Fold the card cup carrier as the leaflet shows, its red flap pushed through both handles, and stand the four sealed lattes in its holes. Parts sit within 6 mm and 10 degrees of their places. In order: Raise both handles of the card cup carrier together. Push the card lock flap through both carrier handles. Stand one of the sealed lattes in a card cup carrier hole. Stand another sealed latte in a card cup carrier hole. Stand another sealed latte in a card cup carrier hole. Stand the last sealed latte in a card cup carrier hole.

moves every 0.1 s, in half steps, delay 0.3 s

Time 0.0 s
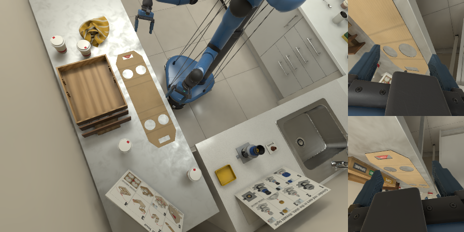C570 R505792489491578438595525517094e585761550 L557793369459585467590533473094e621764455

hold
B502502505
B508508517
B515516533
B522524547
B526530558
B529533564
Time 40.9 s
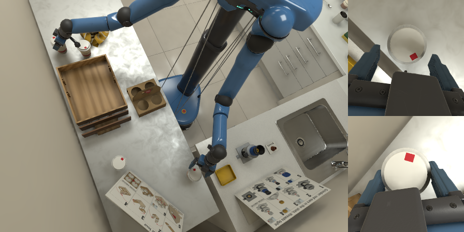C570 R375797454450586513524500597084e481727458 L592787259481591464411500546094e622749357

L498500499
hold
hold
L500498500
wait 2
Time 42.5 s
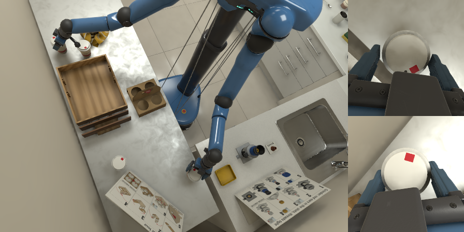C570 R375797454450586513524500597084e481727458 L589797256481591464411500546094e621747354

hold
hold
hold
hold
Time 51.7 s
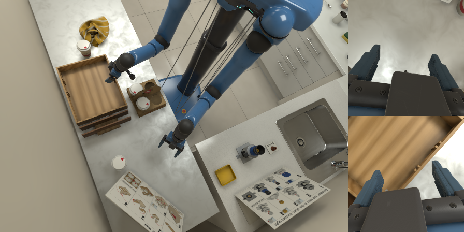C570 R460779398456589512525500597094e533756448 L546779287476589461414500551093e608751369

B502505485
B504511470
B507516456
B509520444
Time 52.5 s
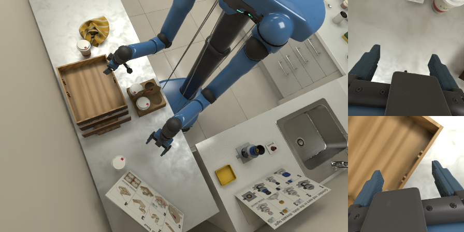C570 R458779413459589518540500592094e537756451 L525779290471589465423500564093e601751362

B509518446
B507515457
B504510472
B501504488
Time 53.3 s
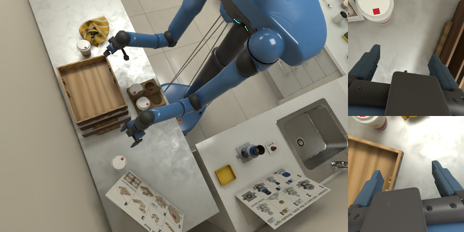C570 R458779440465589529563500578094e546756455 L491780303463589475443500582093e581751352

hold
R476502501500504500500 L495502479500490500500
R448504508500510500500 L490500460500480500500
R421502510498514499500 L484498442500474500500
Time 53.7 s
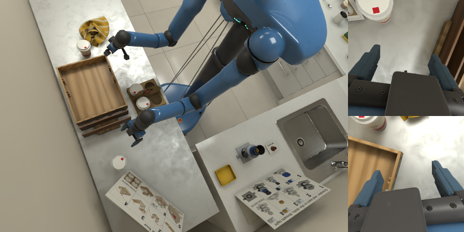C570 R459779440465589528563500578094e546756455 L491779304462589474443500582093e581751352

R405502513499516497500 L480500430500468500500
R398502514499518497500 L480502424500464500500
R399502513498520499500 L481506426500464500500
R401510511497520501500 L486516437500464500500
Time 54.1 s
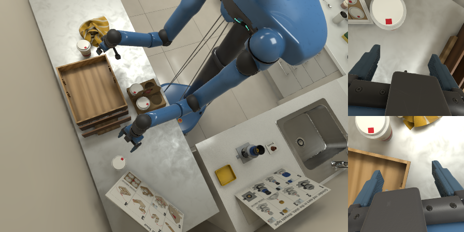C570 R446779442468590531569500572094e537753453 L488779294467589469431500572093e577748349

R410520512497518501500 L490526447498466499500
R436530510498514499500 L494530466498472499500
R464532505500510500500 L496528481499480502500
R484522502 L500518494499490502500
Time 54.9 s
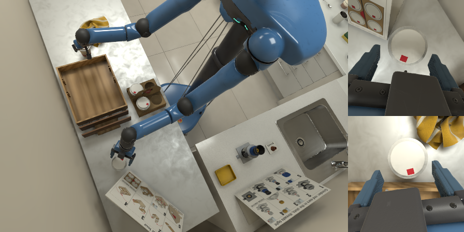C570 R416788446477590536583499556094e506731448 L483788274482589458408500539093e563736339

hold
L497500501
hold
hold
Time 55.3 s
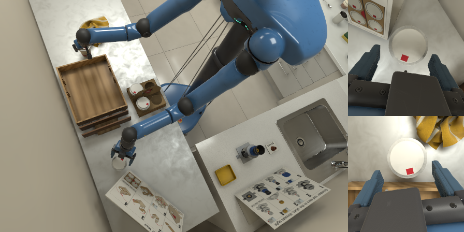C570 R416787446476590536583500556094e506731448 L484788275482589458408500539093e564736339

hold
R500512511498500499500 L497514497
R497526520 L493528491
R494532521 L492530488
R492530516499500502500 L492526488
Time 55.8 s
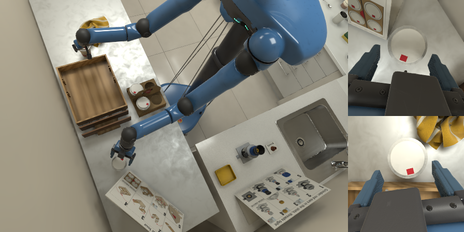C570 R416787446476590536583500556094e506731448 L483788275482589458408500539093e563736339

R493528512 L494526489
R496524511 L495522490
R498512506 L500512494
R499502502 L501502498500500500500
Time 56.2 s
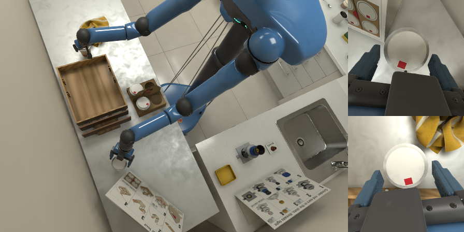C570 R415794450476591535583500556094e505731450 L482794272482589458408500539093e561733337

hold
R502498501500500500486 L500498500500500500486
hold
R500500500
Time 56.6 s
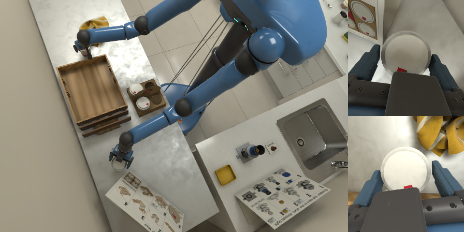C570 R414797451476591535583500556094e504730450 L481797271482589458408500539093e559731335

hold
hold
hold
R500500500500500500495
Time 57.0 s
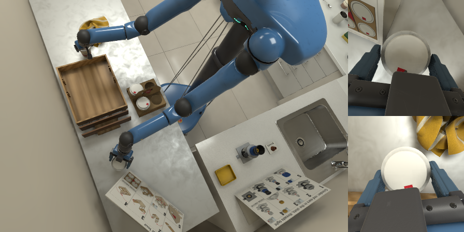C570 R414797451476591535583500556084e504730450 L481797271482589458408500539085e559731335

L502500501500500500496
hold
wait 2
L500500500
R500496500 L500496500
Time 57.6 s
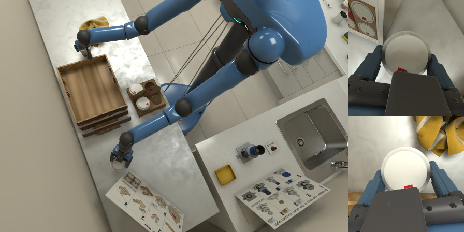C570 R414797451476591535583500556084e504730450 L481797271482589458408500539083e559731336

R502474501500498500500 L501472503500504500500
R503448499500492500500 L502440505500508500500
R508432495500480500500 L506414513500520500500
R516426493500470500500 L510402523500532500500
R518428492500466500500 L517406534499536502500
R519432490500464500500 L521420545500538500500
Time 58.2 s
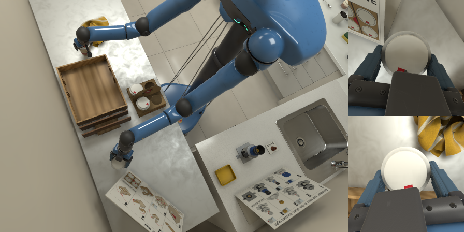C570 R414790451475591533580500560084e506732451 L481789272480589460410500544083e561733336

R523442485500464500500 L527442558498538499500
R529452481500464500500 L533462570500538500500
R538464478502464501500 L541482584500538500500
R548472476500464500500 L546490593500540500500
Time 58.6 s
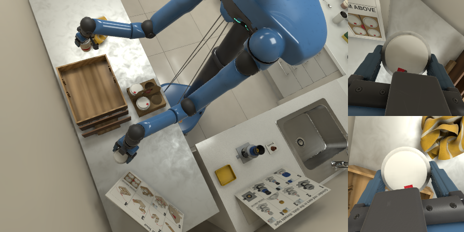C570 R418775448467591525561501579084e513738452 L485770280470589466426500567083e567739339

R556480472500466500500 L551496597500540500500
R558488471500466500500 L553498597500538500500
R562494468500464500500 L552500599500538500500
R564498467500464500500 L550500598500538500500
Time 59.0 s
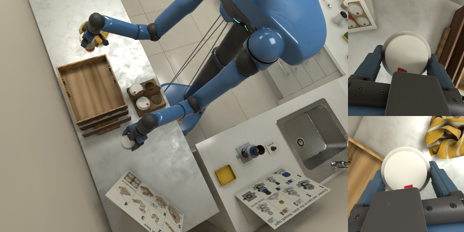C570 R427768443461591515537501593084e520744453 L494767299461589476448500586083e578748347

R567500466500464500500 L550500598500538500500
R567500466500464500500 L552498599503538499500
R567498466500466500500 L552498599503540499500
R567498466500466500500 L553500597500540500500
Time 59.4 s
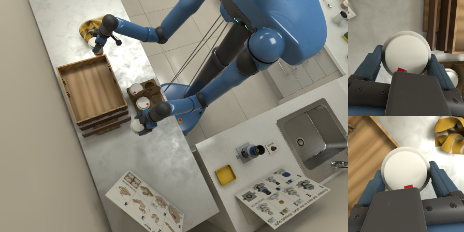C570 R443767435458591502506500600084e534752455 L507767323456589489478501598083e595756359

R567500466500464500500 L553500597500538500500
R567500466500464500500 L552500599500538500500
R567498466501464498500 L552504599502540501500
R567498466501464498500 L550510594502540501500
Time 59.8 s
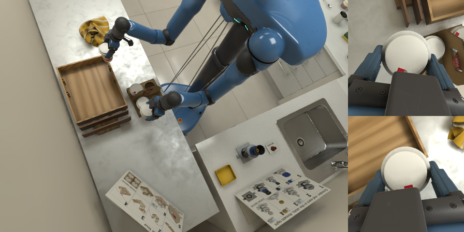C570 R456767428458591492483500598084e542755456 L518767341455589501504501600083e604759364

R569500466498466499500 L545530584500538500500
R569500464498464499500 L539548571500536500500
R569498466500464500500 L525554546502524501500
R569498466500464500500 L510550523502512501500
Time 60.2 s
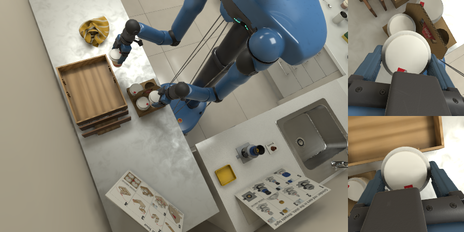C570 R470767420462591482456500590084e552758458 L529769362457589514533501595083e617760370

R569498466500464500500 L503530510
R569500466500464500500
R569500466500464500500
R568498468498466499500
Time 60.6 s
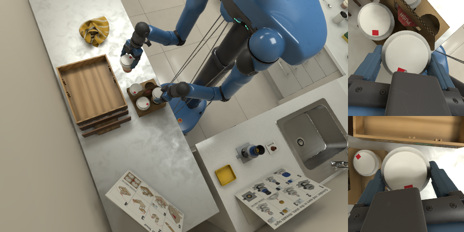C570 R486767412469591472433500574084e560759461 L533780371460589521547500588083e629759372

R568500468498464499500
R568502468500464500500
R565508469500464500500
R560516472501464498500
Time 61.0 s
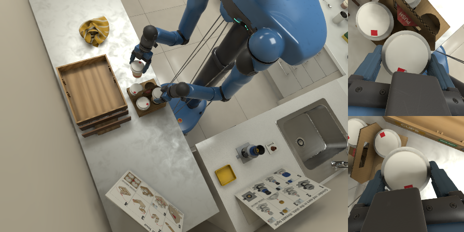C570 R501767405478591464415500553084e566760464 L533780371460589521547500588083e629759372

R554530476501466498500
R547542479498468499500
R531548486498478499500
R516544493500490500500
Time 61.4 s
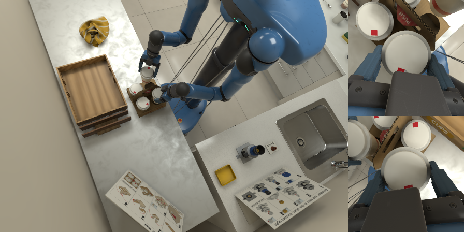C570 R515770398488591460404500528084e570760467 L533780371460589521547500588083e629759372

R505526498500496500500
hold
hold
hold
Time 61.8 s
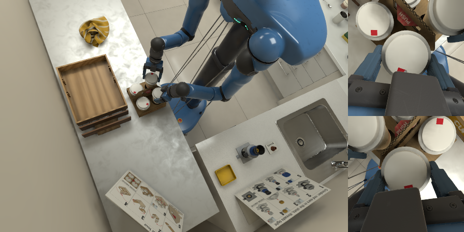C570 R521780395495591459401500514084e575759471 L533780371460589521547500588083e629759372

R502498501
hold
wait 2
R501516498 L502516501
R499536497 L499534502
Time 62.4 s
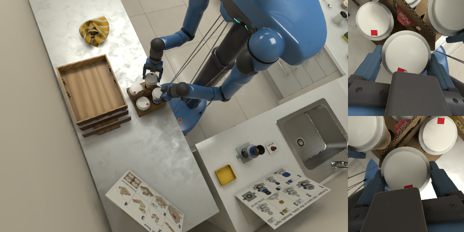C570 R521780395495591459401500514084e575759472 L533780371460589521547500588083e629759372

R501544498 L500544504
R503542499 L500544504
R503538497 L499540502
R501534498 L499534502
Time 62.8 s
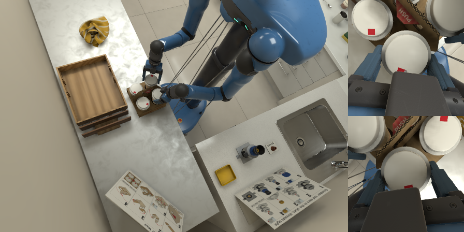C570 R521786395495591459401501514084e576759473 L533786371460589521547500588083e631759372

R500530500 L502528501
R502524501500500500514 L502524501500500500514
R502512501500500500506 L500512500500500500506
hold
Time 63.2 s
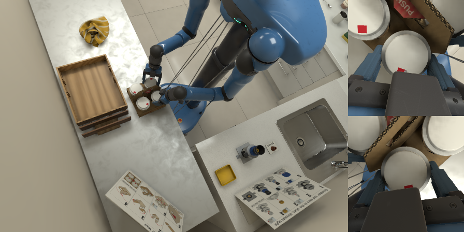C570 R521795394495591459401500514084e578759475 L533795372460589521547500588083e633758372

R500502500500500500500
hold
hold
hold
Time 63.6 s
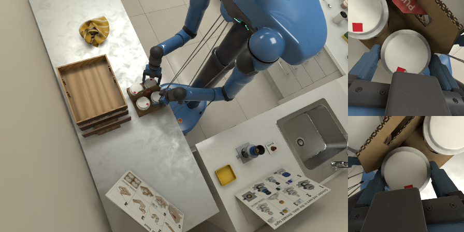C570 R521797394494591458401500514088e578759475 L533797372460589521547500588094e634758372

hold
hold
hold
R500476500 L501476498
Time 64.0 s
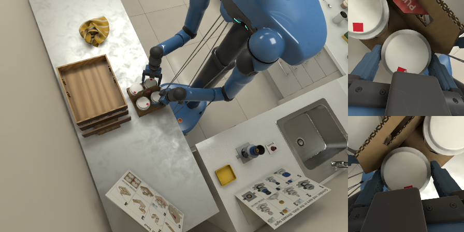C570 R521797394495591458401500514090e578759475 L533797372460589521547500588089e634758372

R499450504500500500505 L501450496500500500505
R493432519500504500500 L512434485499496497500
R488428538503508499500 L524428471500492496500
R481440566503512499500 L541440449498488495500
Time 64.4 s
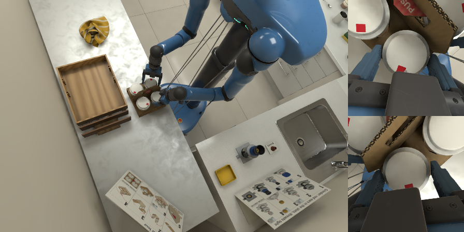C570 R521793394494591458401500514090e578759475 L533793371460589521547500588089e634758372

R475458589503514499500 L555456429498486495500
R471470598504514500500 L563468419498486495500
R472474596504514500500 L562476421498486495500
R476480579504512500500 L550480438498488495500
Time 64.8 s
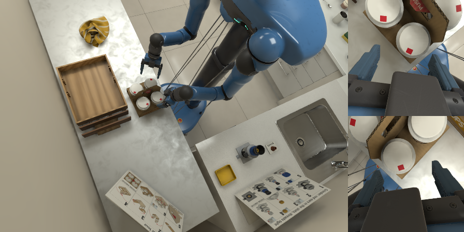C570 R518779405492591460402501521094e579759474 L539779363461590517541500591094e632758374

R483484556503508499500 L535484453498492495500
R489492528502504501500 L518492475
R495498509
hold
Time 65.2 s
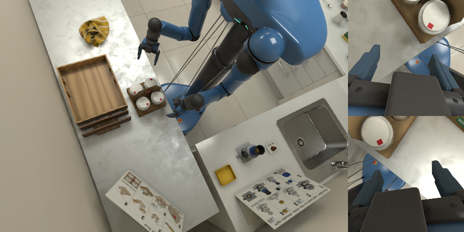C570 R512774424489592462405501530094e584759472 L551774348462592513532500595094e632758379

hold
hold
hold
hold
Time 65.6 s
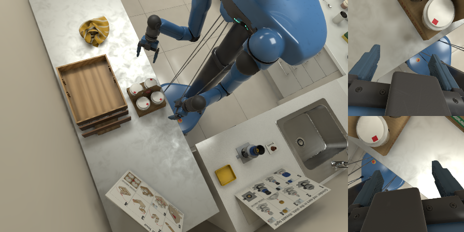C570 R511773426488592463405500531094e584759471 L553773345463592512531500595094e631758380

hold
hold
hold
hold
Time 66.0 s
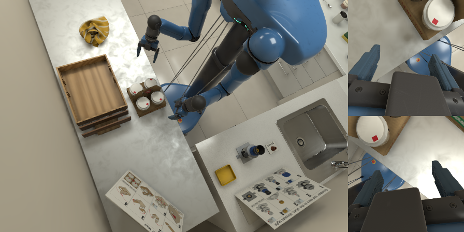C570 R511773426488592463405500531094e584759472 L553773346463592512531500595094e631758380

hold
hold
hold
hold
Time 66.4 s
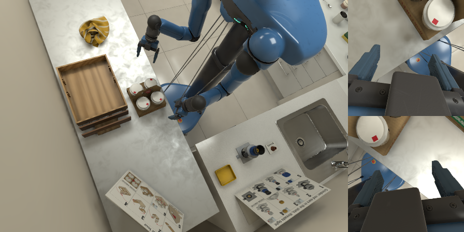C570 R511773426488592463405500531094e584759472 L553773346463592512531500595094e631758380

done
